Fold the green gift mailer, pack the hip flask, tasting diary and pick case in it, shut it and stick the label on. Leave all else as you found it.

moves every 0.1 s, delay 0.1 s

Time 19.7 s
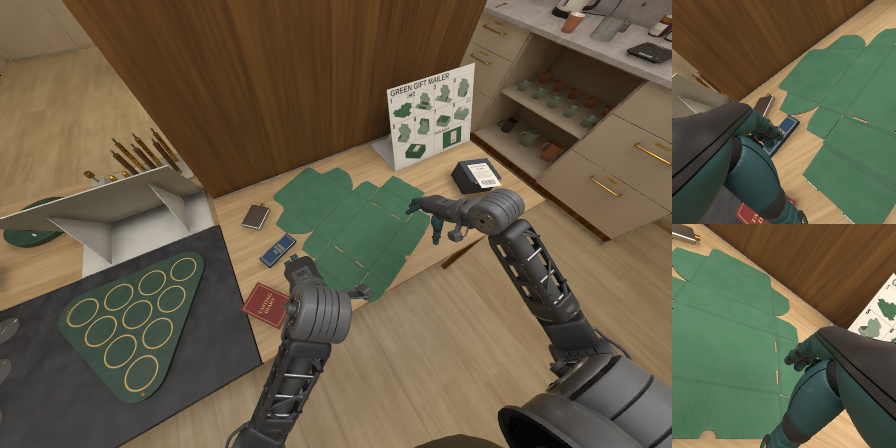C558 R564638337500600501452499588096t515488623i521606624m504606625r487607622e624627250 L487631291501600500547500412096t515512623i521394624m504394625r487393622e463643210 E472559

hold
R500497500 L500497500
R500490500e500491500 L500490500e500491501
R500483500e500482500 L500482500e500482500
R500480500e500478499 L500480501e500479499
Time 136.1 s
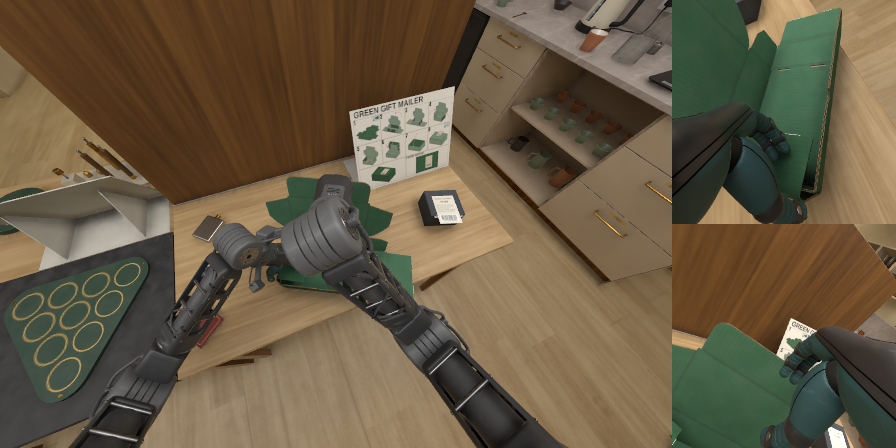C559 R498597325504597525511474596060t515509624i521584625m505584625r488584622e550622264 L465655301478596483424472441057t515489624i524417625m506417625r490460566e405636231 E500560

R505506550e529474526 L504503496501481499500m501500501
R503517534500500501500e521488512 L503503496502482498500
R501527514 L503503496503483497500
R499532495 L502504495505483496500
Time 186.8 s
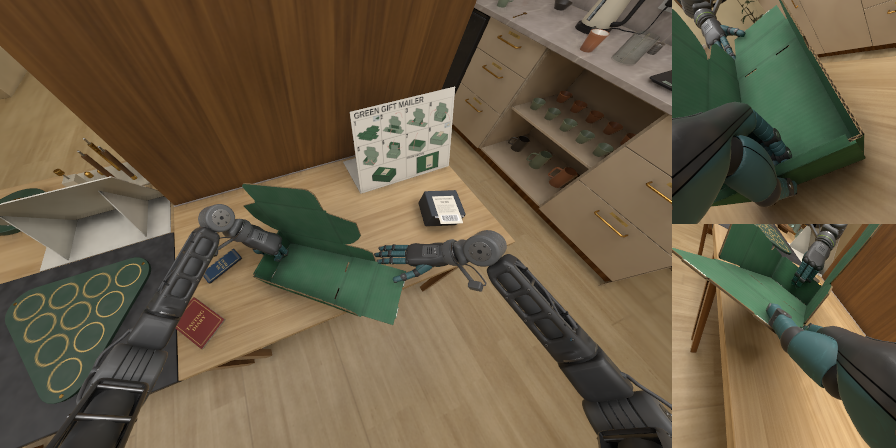C559 R556660307495600500404495526037t577596565i525642598m504654602r483645597e624618225 L452669320505600501402505518004t513466624i522448622m506444622r490457554e401629242 E500560

R510480487 L503507498
R504493496 L501506499
L500504500
L500503500498499501500
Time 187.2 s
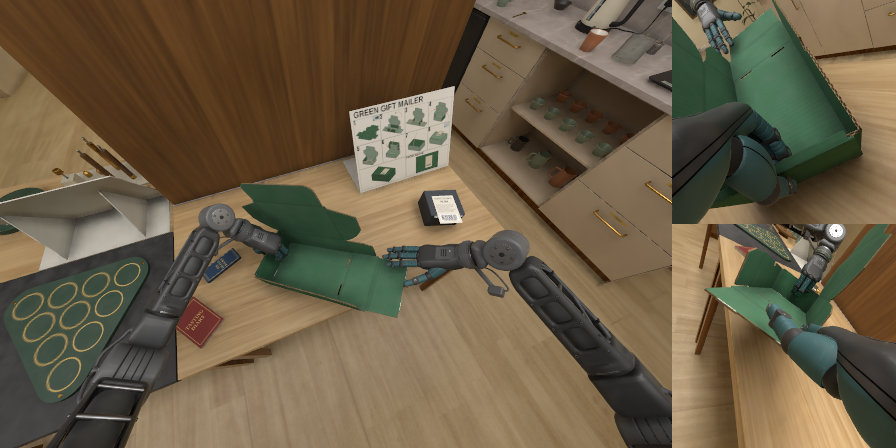C559 R560652303494600500404495526037t577596565i526642598m505654602r483645597e629612221 L452669320506600501402506518004t514464624i522447623m506443622r490456554e401629243 E500560

L502502500499499504500
L503502499500499506500t505467484i499508497m500508496
L503502499501500508500
L503502499501500509500
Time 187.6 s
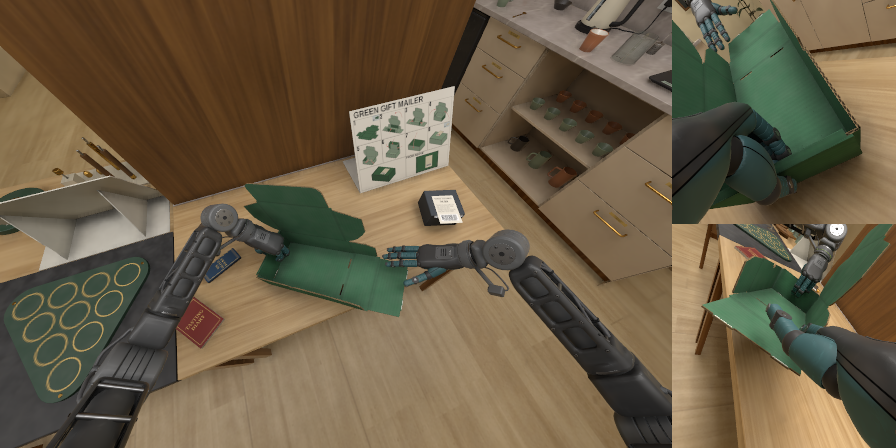C559 R560652303495600500403495526037t577596565i526642598m505654602r483645597e629613222 L453669319500600502402500518004t514464624i523446623m506443622r490456555e401628243 E500560

L504502499501499509500
L504502498501499508500
L502502499500499506500
hold
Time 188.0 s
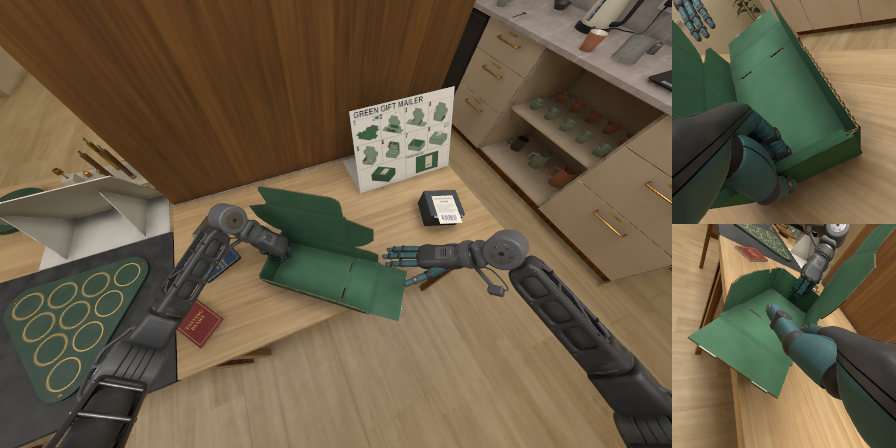C559 R560652303495600500403495526037t577596565i526642598m505654602r483645597e629613222 L454669319489599506402488517004t514464624i523446623m506443622r490456555e401628243 E500560

hold
hold
Rt502497503i500498502m500499501
Rt513481511i498491510m500493507r500498502
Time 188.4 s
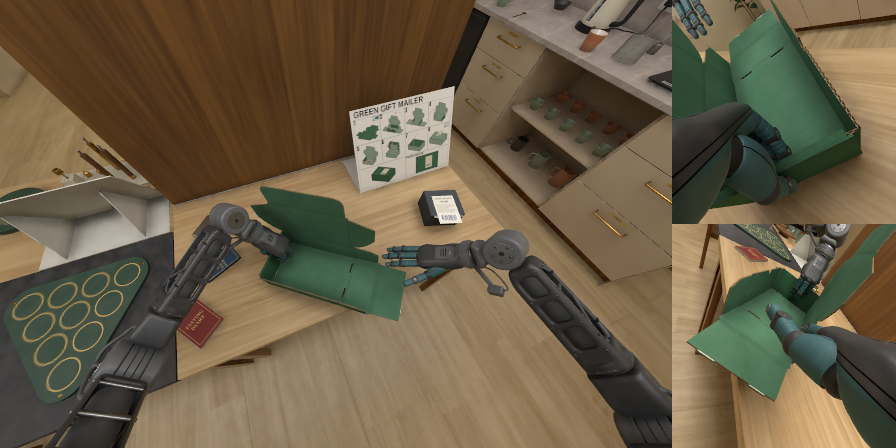C559 R560652303495600500403495526037t577596566i526642598m505654602r483645597e629613222 L454669319487599506402486517004t514464624i523446623m506443622r490456555e401628244 E500560

Rt513456529i497481517m500481515r502490510
Rt494434545i496473520m499467520r503482516
Rt457424545i496475515m499467515r504472519
Rt430434528i498482509m500477508
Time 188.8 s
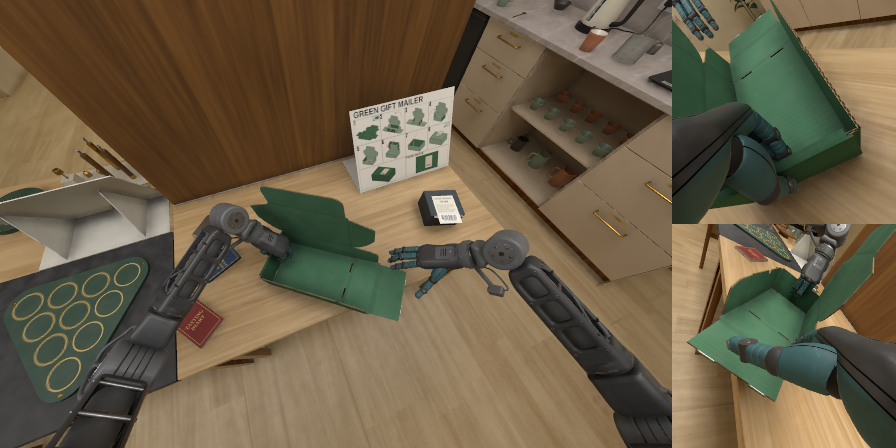C559 R560652303495600500403495526066t584542605i523619618m504627621r485631610e629613222 L454669319487599506402486517004t514464624i523446623m506443622r490456555e401628244 E500560

Rt446460510i499491504m500485502r502484507
Rt471480499r501490503
Rm500496500
Rt494497499
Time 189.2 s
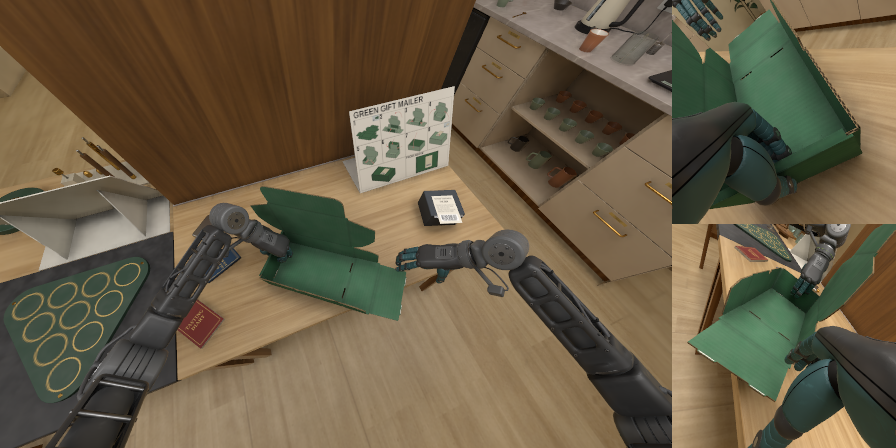C559 R560652303495600500403495526096t521488623i521606624m504606625r488608621e629613222 L454669319487599506402486517004t514464624i523446623m506443622r490456555e401628244 E500560

Rt494499500
hold
hold
R486497495500508500500t500506501i500492501m500493500r500493500
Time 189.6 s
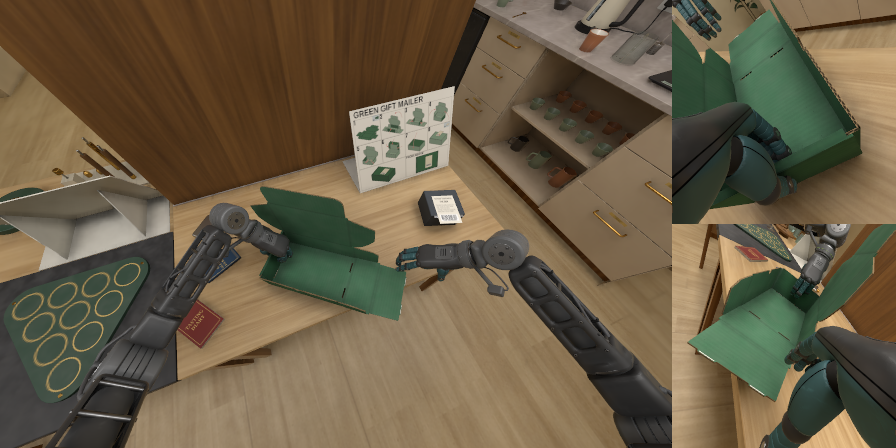C559 R560652303495600500403495526096t515487623i521606624m504606625r488607621e629613222 L454669319487599506402486517004t514464624i523446623m506443622r490456555e401628244 E500560

R473494489501515501500t500514501i500484501m500487500r500487500
R467493486502518501500t500515501i500485500m500487500r500488500
R467493487501518501500t500511501i500488500m500487500r500488500
R467493488501518502500i500487500m500488500r500488500
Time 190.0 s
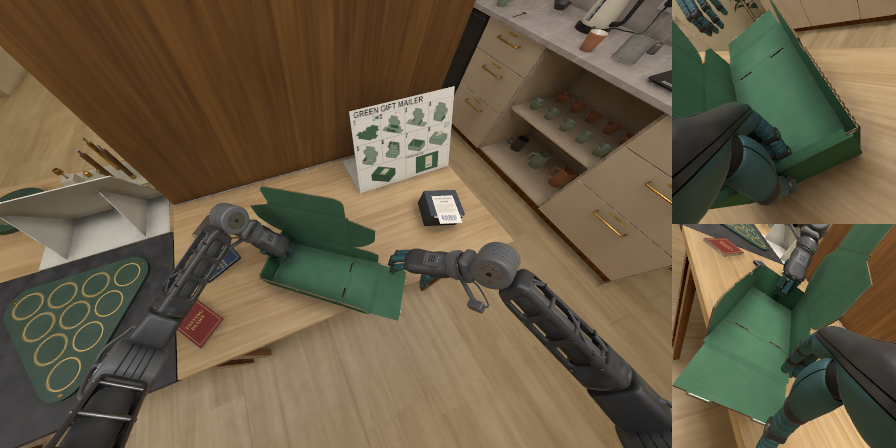C559 R549650299494600503411494546077t515500624i521590625m504593625r488594621e629613219 L454669319487599506402486517004t514464624i523446623m506443622r490456555e401628244 E500560

R467493488502518502500t500503498i500486500m500488500r500488500
R467492487502518501500t500501498i500488500m500488500r500488500
R466494488501518501500t500508499i500489500m500488500r500488500e472530499
R459498492500518500500t500512500i500496500m500489500r500488500
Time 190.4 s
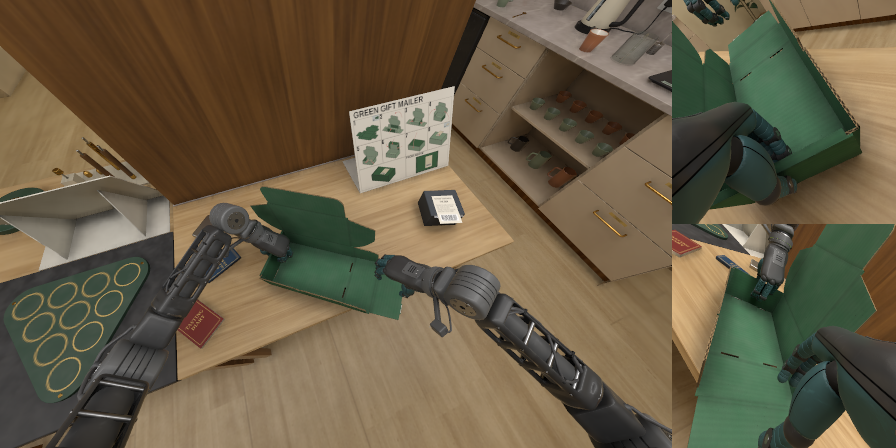C559 R535647294493600506427491568056t515506624i521574625m504578625r488579622e623621217 L454669319487599506402486517004t514464624i523446623m506443622r490456555e401628244 E500560

R451502496499517499500t500512500i500496500m500495500r500495500
R447503498499517499500t500512500m500496500r500496500
R447503498500517499500t499500500i500499500m500499500
R447503497500517499500t500507499i500494499m500496500
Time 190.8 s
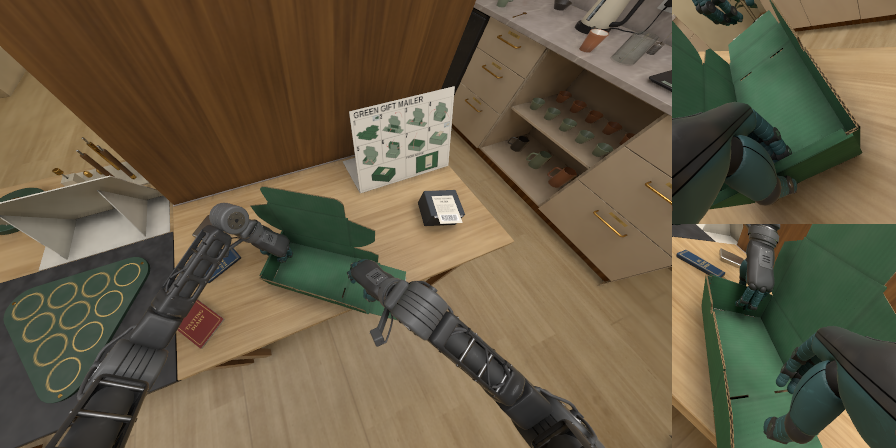C559 R511647291495600506450492586034t515520624i521569625m504569625r488570622e595640223 L454669319487599506402486517004t514464624i523446623m506443622r490456555e401628244 E500560

R448504498499517499500t500504500i500499500m500499500
R449505501500517499500t500505500
R451505503501517499500t500504500i500499500m500499500
R452505503500518500500t501513497i500493498m500497499
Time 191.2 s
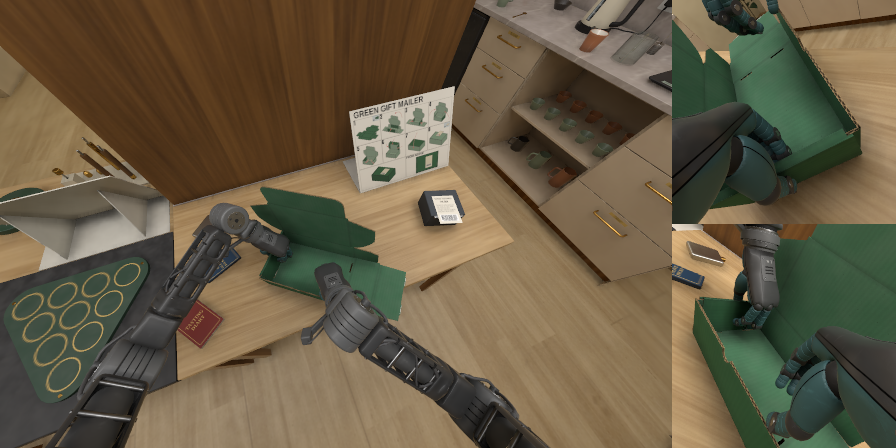C559 R491649291498600506471493595028t515525624i521567625m504568625r488569621e575645227 L454669319487599506402486517004t514464624i523446623m506443622r490456555e401628244 E500560

R452505504500518500500t500501500i500501500m500501500e449495514
R453506504501517500500t500497501i500504501e460487527
R458509504502516500500e469483533
R471518502505513500500e484486527
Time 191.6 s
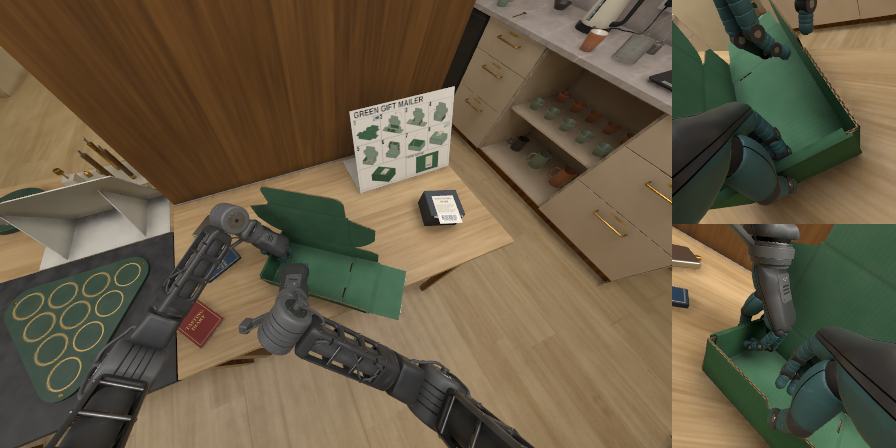C559 R469652293500600507500493600027t515526624i521568625m504568625r488569621e549641238 L454669319487599506402486517004t514464624i523446623m506443622r490456555e401628244 E500560

R484526500507508500500e499491519
R495529500e507494514
R500526502501501500500e509496512
R501516503e506498507
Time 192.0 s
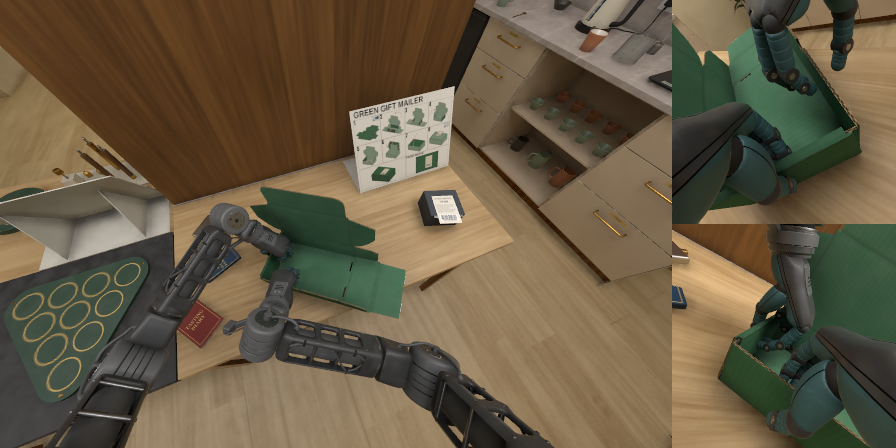C559 R465664294502599514508486599028t515525625i521568625m504568625r488569621e550638245 L454669319487599506402486517004t514464624i523446623m506443622r490456555e401628244 E500560

R500505501
hold
hold
Rt500506500i500495500m500496500r500495500e501498503
R500500500500501500500e501496506 Lt506468485i498509496
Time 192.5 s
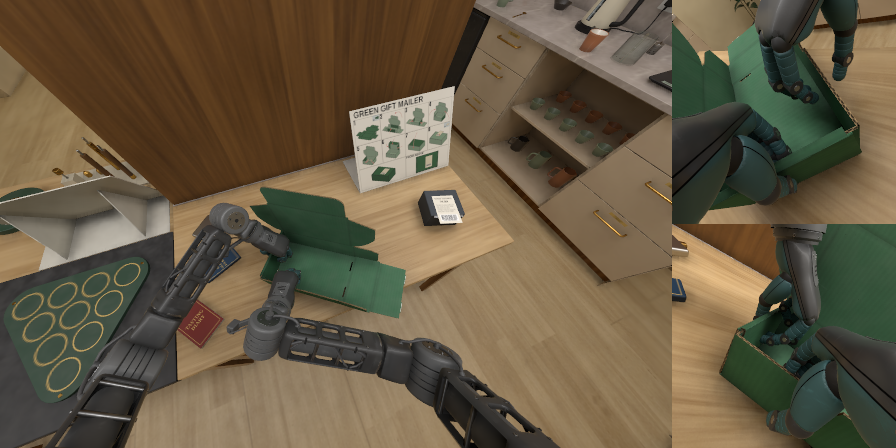C559 R465665294501599514508486599028t515525625i521568625m504568625r488569621e551638245 L454669319487599506402486517004t514464624i523446623m506443622r490456555e401628244 E500560

Rt500506500i500494500m500496500r500495500e501496508
R500501501499501500500t500505500i500494500m500496500r500495500e501496508
R500500501499502501500t500505500i500495500m500496500r500495500e500496507
Rt500505500i500494500m500495500r500495500e500495507
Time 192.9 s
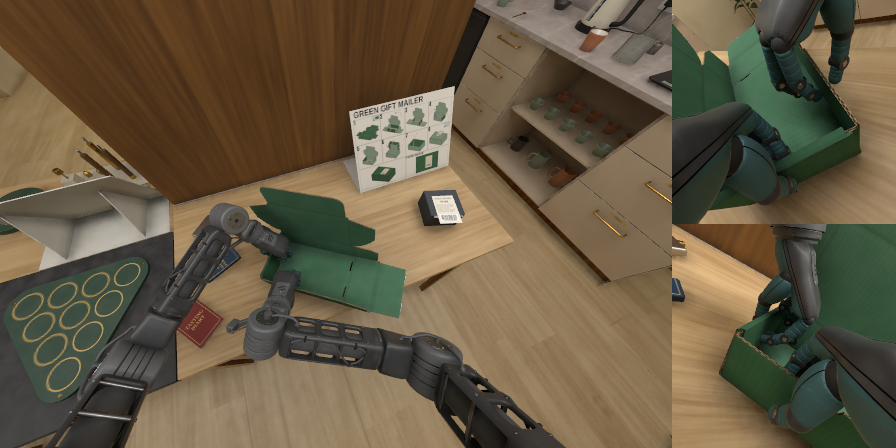C559 R465665294501599513509487599016t515532625i521561626m504563625r488563622e551636248 L454669319487599506402486517004t514464624i522446623m506443622r490456555e401628244 E500560

R500501500500501500500t500505500i500494500m500495500r500495500e500495507
R500501500499502500500t500505500i500494500m500495500r500495500e500495507
Rt500505500i500499499m500495500r500495500e499496507
R500500500499501500500t500505500m500495500r500495500e500496507
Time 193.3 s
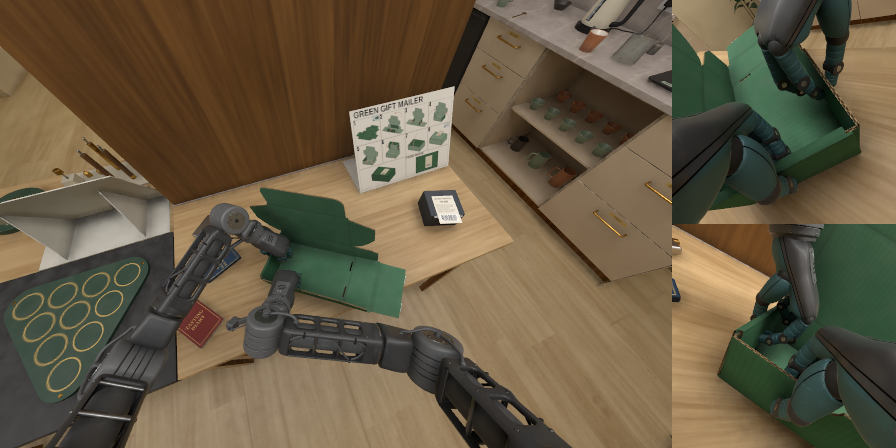C559 R465665295501599512512488598003t515539625i521556626m504556625r488556622e551633252 L454669319487599506402486517004t514464624i522446623m506443622r490456555e401628244 E500560

R500501500500501500500t500501499m500495500r500496500e500495507
R500501501500501500500t500508497i499493498m500499499r500496500e500495507
R500502501499501500500t502520492i499486496m500496497e500495506
R500503501499502500500t504532484i499481492m501493495r501496498e500495506
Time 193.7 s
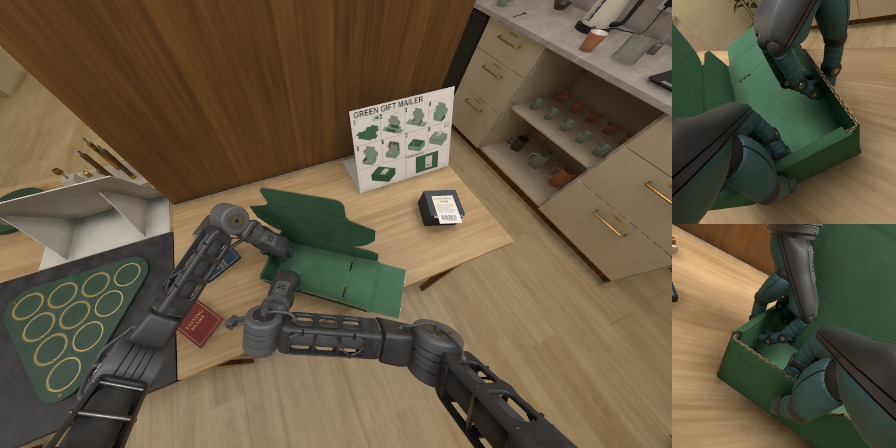C559 R464665295501599512513488598000t515540625i521555625m504553625r487551622e551631255 L454669319487599506402486517004t514464624i522446623m506444622r490456555e401628244 E500560

R501504501499502500500t504534482i499481491r501494497e500496506
R500504501498501500500m501493496e500496506
R500503502496501500500r501495498e500495506
R501502504495501501500t504533483r501494497e501494506
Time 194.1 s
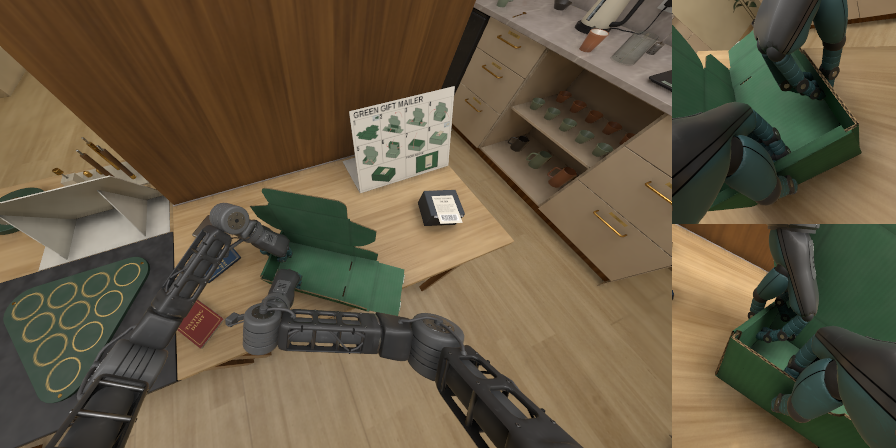C559 R465666295501599510515490598000t515542624i519554625m505553624r487551622e551630257 L454669319487599507403486517004t514464624i522446622m506444622r490456555e401628244 E500560

R501502505495501501500e502494507 L500502499t505467484
R502502506495501501500e502494507
R502502506495501501500e501495507
R502502506495501501500e501495507
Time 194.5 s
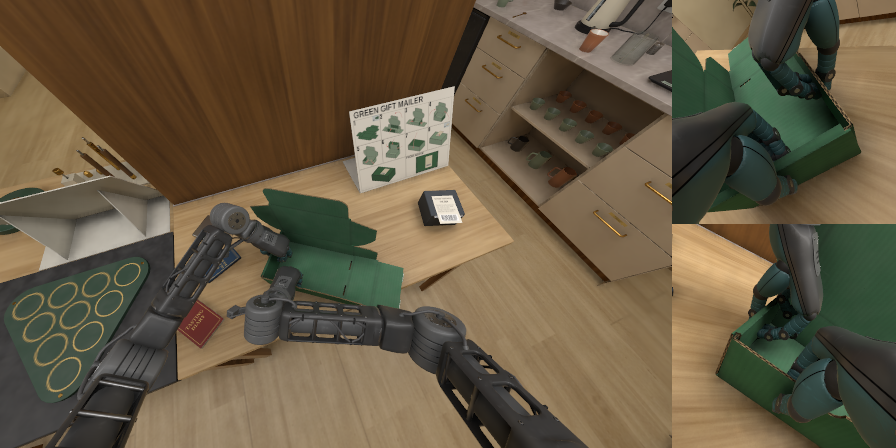C559 R465667296500600502516498599000t515541624i517553625m505553624r487551622e552627261 L454669319486599507403485517004t514464624i522446622m506445622r490456555e401628244 E500560

R501501504e500496504
R500501503499501500500
hold
R500501501
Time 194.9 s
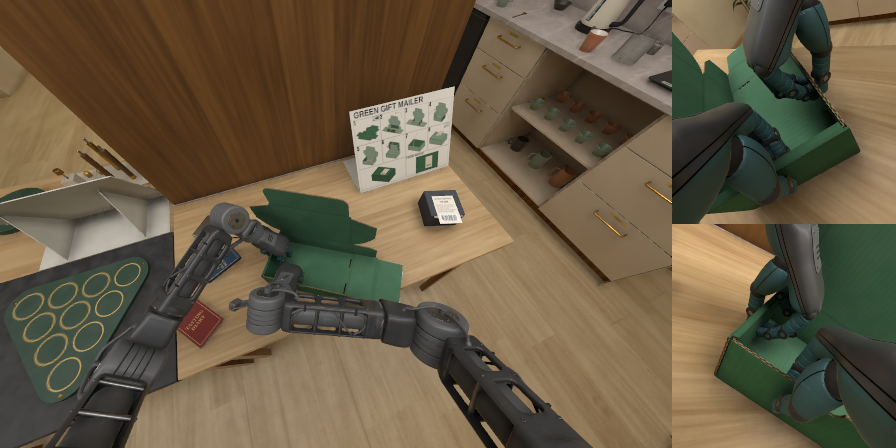C559 R465667297499600498517502599000t514541624i517553624m505553624r487552622e552626262 L453669319486599507403485517004t514464624i522446622m506445621r490456555e401628244 E500560

hold
R500502501e499498503 L501504498
R500503501e500496505 L501506498
R500504501e500495505 L500507498
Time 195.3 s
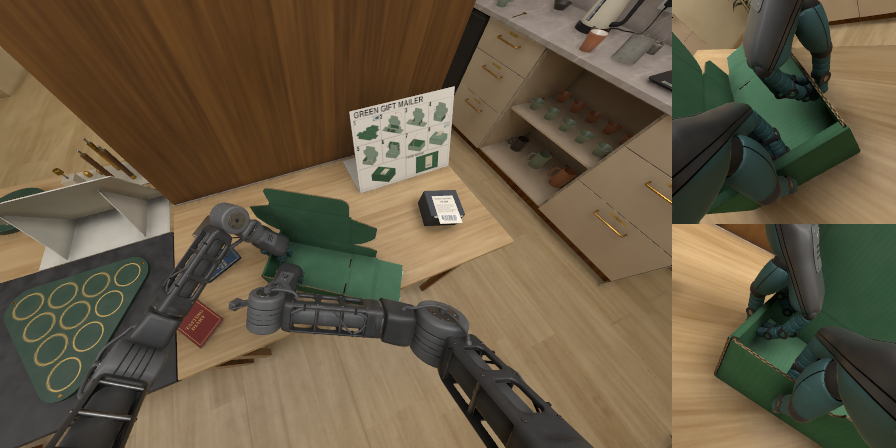C559 R465667297499600498517502599000t514541624i517553624m505553624r487552622e553625262 L454669320486599507403485517004t514465624i522447622m506445621r490456554e401628244 E500560

R500505501e500495505 L500509498t504466484m499505498
L499510498
Ri503482492m500494497r502492496 L499512498t505465483i499506497
L498514498
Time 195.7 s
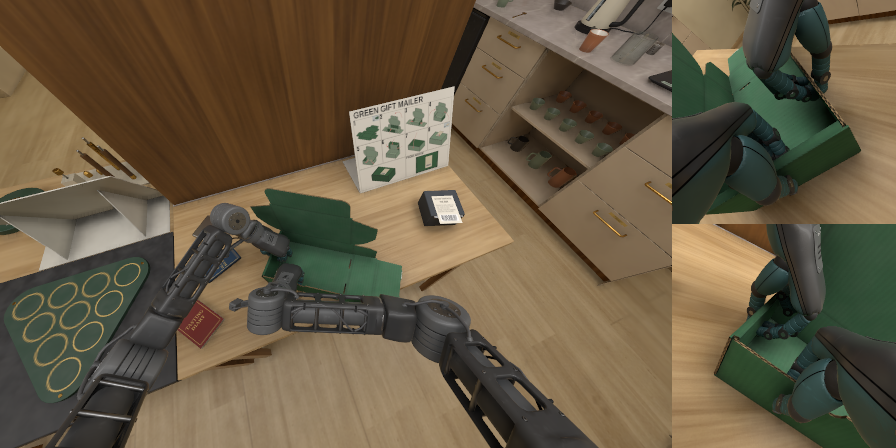C559 R465667297499600498517502599000t514541624i517553624m505553624r487552622e553623264 L454669320486599508403485517004t515465625i522447622m505445622r490457554e401628244 E500560

L498515498
hold
R500505501
hold
hold
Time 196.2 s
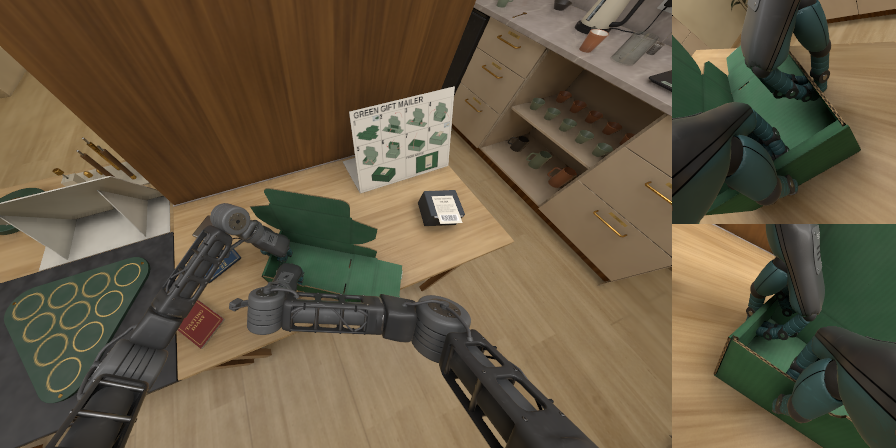C559 R465667297499600498517502599000t514541624i518553625m504553624r488552622e553623264 L454669320486599508403484518004t515465625i522447622m505445621r490457554e401628244 E500560

L498516498
L498518498
L498520497
L498521497
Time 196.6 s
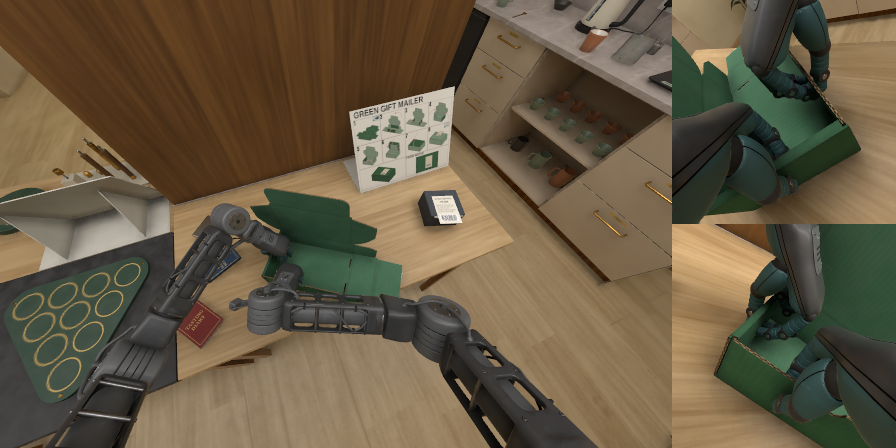C559 R465667297499600498517502599000t514541624i518553625m504553624r488552622e553623264 L454670320486599509403484518004t515465625i522447622m505446621r490457554e401628244 E500560

hold
Rt505534482i501483492m500495498
hold
Ri499482491m500493496r501495498
